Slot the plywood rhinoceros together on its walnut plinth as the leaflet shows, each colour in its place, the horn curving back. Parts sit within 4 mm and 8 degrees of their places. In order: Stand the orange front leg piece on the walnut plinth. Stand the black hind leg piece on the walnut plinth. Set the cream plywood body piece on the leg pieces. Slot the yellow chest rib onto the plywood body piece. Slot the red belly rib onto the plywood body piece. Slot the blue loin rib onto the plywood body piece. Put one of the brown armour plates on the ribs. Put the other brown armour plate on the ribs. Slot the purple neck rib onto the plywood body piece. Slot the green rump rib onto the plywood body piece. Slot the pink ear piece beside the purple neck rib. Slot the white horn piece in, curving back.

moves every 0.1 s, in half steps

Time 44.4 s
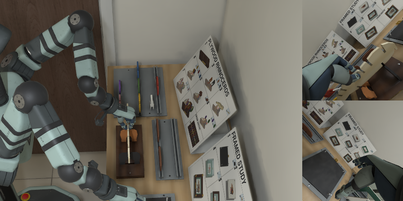C550 R484819410500600500600500508080t513490603i518589604m503590605r489590602e420731442 L480844503507600496401506492000t513470604i514455606m506463557r492465551e438757552

L498504500
L498506500
L498508500500498498500
L498508500
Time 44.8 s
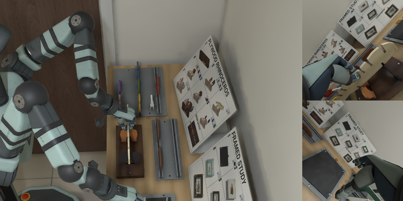C550 R484819410500600500600500508080t513490603i518589604m503590605r489590602e420731442 L480846503507600496401507491000t513470604i514455606m506463557r492465551e439758552

L498508500
L498506502
hold
L498500500
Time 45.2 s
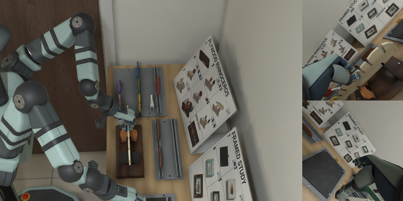C550 R484819410500600500600500508080t513490603i518589604m503590605r489590602e420731442 L480847503507600496401507491000t513470604i514455606m506463557r492465551e440759551

L498500500
hold
hold
hold
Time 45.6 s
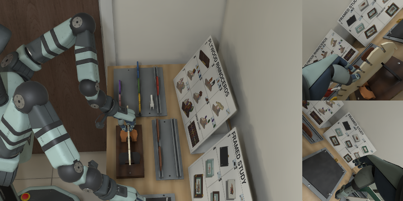C550 R484819410500600500600500508080t513490603i518589604m503590605r489590602e420731442 L480847503507600496401507491000t513470604i514455606m506463557r492465551e440759551

hold
hold
L496500500500502500500
hold
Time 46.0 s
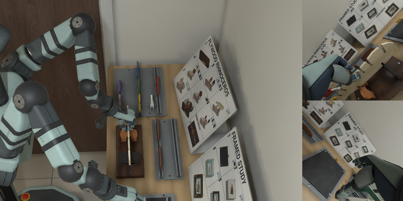C550 R484819410500600500600500508080t513490603i518589604m503590605r489590602e420731442 L480847503507600496401507491000t513470604i514455606m506463557r492465551e440759551

L498506500
L498512500
L498522502
L498528502e514526500
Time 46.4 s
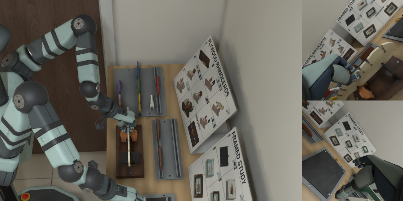C550 R484819410500600500600500508080t513490603i518589604m503590605r489590602e420731442 L480850503507600496401507492000t513470604i514455606m506463557r492465551e441761551

L498528502t500495499
L498524500
L498516500
L498508500
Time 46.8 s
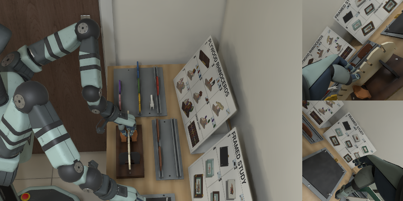C550 R485819410500600500600500508080t513490603i518589604m503590605r489590602e420731442 L480856503507600496401507492000t513470605i514455606m506463557r492465551e443765550

hold
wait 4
Lt500497499i500503499
L498498500t500501500i500501500
Li500499500
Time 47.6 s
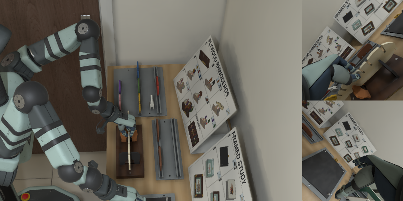C550 R484819410500600500600500508080t513490603i518589604m503590605r489590602e420731442 L480856503507600496401507492000t512471605i514455606m506463557r492465551e443765550

L498498500t500501500
Lt500501500i500499500
Lt500501500i499497500
Lt500504500i499492500
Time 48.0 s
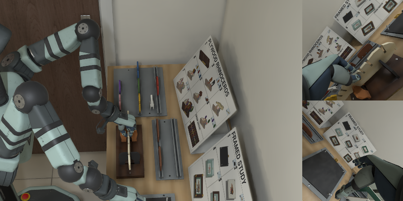C550 R484819410500600500600500508080t513490603i518589604m503590605r489590602e420731442 L481856503507600496401507492001t512473605i514456606m506463557r492465551e443765550

Lt500506500i498486499m500500502r500501502
Lt500504500i499491498m500500504r500501503
Lt500498500i500499500r500501504
L498494500t501500500i500500501
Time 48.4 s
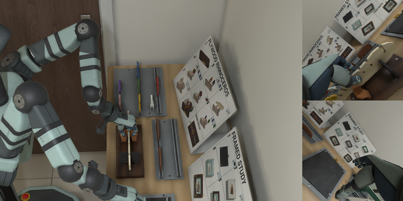C550 R484819410500600500600500508080t513490603i518589604m503590605r489590602e420731442 L480856503507600496401507492009t512477605i513446605m506463561r492466554e443765550

L498486502t500501500i500499501m500500502
L498474504t500501500i500498500
L498464510
L500462528
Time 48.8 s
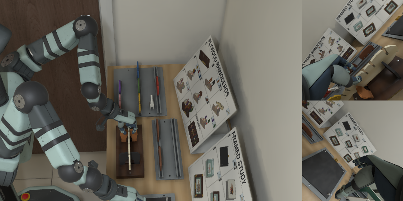C550 R484819410500600500600500508080t513490603i518589604m503590605r489590602e420731442 L481851504507600496401507492010t512477605i513445606m506464562r492466555e441762552

L506464550502500502500
L510478574502500504500
L512496590502500504500e462520594
L516510600502500504500
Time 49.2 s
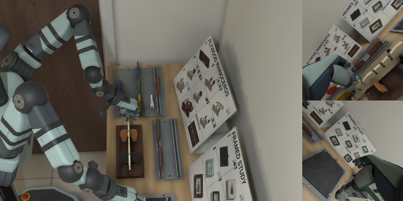C550 R484819410500600500600500508080t513490603i518589604m503590605r489590602e420731442 L483847518505600498400505492010t512477605i513445606m506463563r492466555e433761568

L516520602
L516524600502502502500
L514528598502502502500
L514530596502500504500
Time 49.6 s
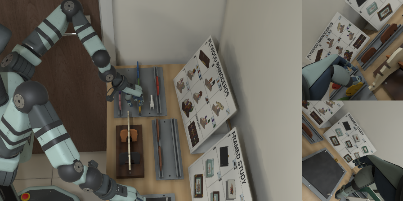C550 R484819410500600500600500508080t513490603i518589604m503590605r489590602e420731442 L486852540503600499400503493010t512477605i513445606m506463563r492466555e423769585

L512528590502500504500
L510526576502500502500e470536536
L508524554
L504518530502500500500
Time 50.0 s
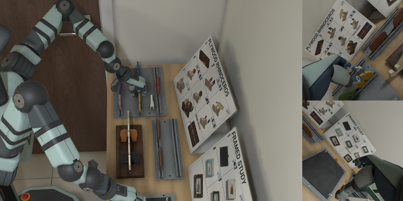C550 R484819410500600499600500508080t513490603i518589604m503590605r489590602e420731442 L488858556500600499400500492010t512477605i513445606m506463563r492466555e416776593

L500510512
hold
hold
hold
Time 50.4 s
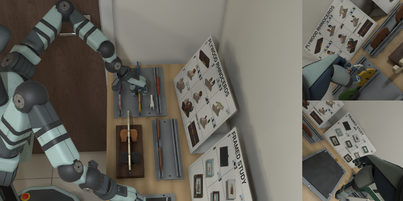C550 R484819410500600499600500508080t513490603i518589604m503590605r489590602e420731442 L488860558500600500400500492010t512477605i513445606m506463563r492466555e415777594

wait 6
L498498498
hold
hold
L500500496
L500506496
L500512496500502500500
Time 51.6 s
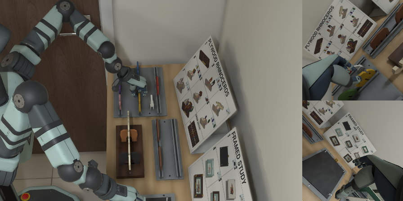C550 R484819410500600499600500508080t513490603i518589604m503590605r489590602e420731442 L489860558500600500400500492010t512477605i513445606m506463563r492466555e416777593

L500518496
L500524498
L500526498
L500520498
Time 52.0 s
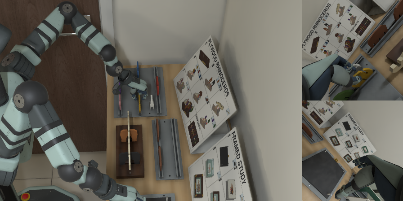C550 R484819410500600499600500508080t513490603i518589604m503590605r489590602e420731442 L489865557500600500400500493010t512477605i513445606m506463563r492466555e418779593

L498514498
hold
hold
hold
Lt500495500i500505500
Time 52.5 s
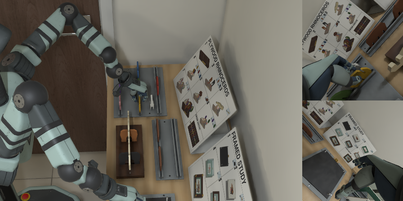C550 R484819410500600499600500508080t513490603i518589604m503590605r489590602e420731442 L489867557500600500400500493010t512477605i513445606m506463563r492466555e418780593

Lt500494500i500506500
Lt500494500i501507500
Lt500494500i501507500
Lt500495500i501507500
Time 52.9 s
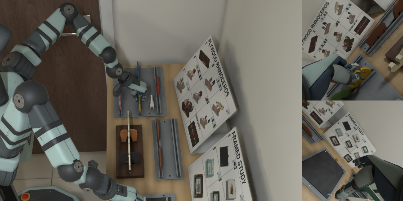C550 R484819410500600499600500508080t513490603i518589604m503590605r489590602e420731442 L489867557500600500400500493000t513470605i513452606m506463563r492466555e418780593

Lt500494500i501506499
Lt501496498
L498500500t501494497i501505498m500500498r500500498
L498496500m500500497
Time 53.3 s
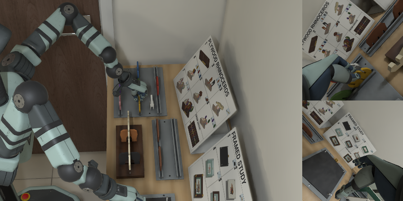C550 R484819410500600499600500508080t513490603i518589604m503590605r489590602e420731442 L489867557500600500400500493000t513470605i514455606m506463562r492466555e418780593

L498492500t500494498r500500498
L496480498i500503499m500500497r500499498
L496468498
L498458494500502500500
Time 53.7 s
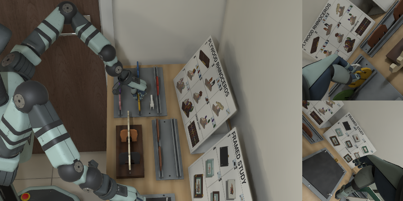C550 R484819410500600499600500508080t513490603i518589604m503590605r489590602e420731442 L489864557500600500400500493000t513471605i514457605m506463558r492466552e417778593

L496456490500508500500
L494456482500516500500
L492458474500524500500
L490462468502530498500
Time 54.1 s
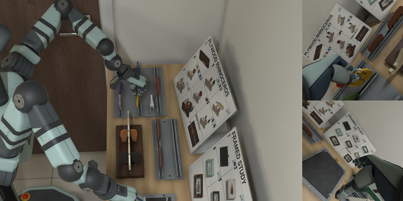C550 R484819410500600499600500508080t513490603i518589604m503590605r489590602e420731442 L488855554500600500400500504000t512471605i514457605m506463558r492465552e414774594

L490464464502534498500e488494506
L488466462500536498500
L488468462500536498500
L488468462500536498500
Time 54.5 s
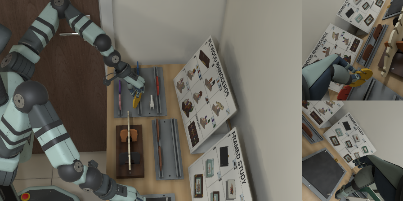C550 R484819410500600499600500508080t513490603i518589604m503590605r489590602e420731442 L486848547502600500405502530000t512471605i514457605m506463558r492465552e412773594

L488468462500536498500
L488468462500536498500t502493498i500502499m500500499r500500499
L488468460500536500500
L490470458500536500500
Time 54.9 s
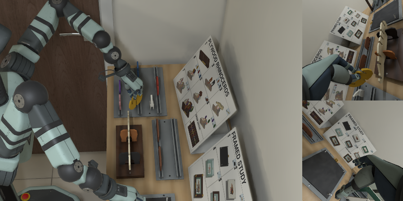C550 R484819410500600499600500508080t513490603i518589604m503590605r489590602e420731442 L484841538503600500416503555000t513471605i514456605m506463557r492465551e411770594

L490474458500536498500
L488476458500536498500
L486478456500536498500
L486480454500536498500
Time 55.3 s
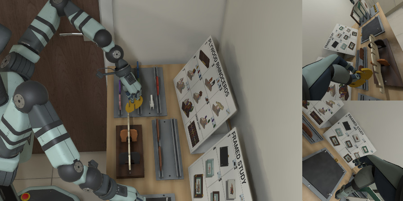C550 R484819410500600499600500508080t513490603i518589604m503590605r489590602e420731442 L482836529504600499434503575000t513471605i514456605m506463557r492465551e414767591

L486482456500534498500
L486484454498536498500e522498484
L486488454498536498500
L486490454498536498500
